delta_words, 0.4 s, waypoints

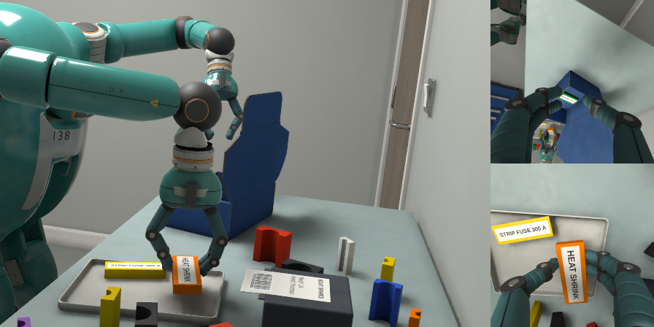R -58 342 866, 1 100 1, 100 -1 8, 35, tips 0 -27 145, 12 25 147, -12 26 147. L -40 236 1436, 9 90 -43, 98 -1 19, 30, tips 0 24 146, 12 -23 146, -12 -23 146. Base. Camera 393, 2 21 98, 100 -9 0

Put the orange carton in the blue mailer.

R left 13 up 54 away 35 ccw 6 close 15t500508497i500493499m500494498 L down 1 close 1t500500499i500500500m500500499 B500500500
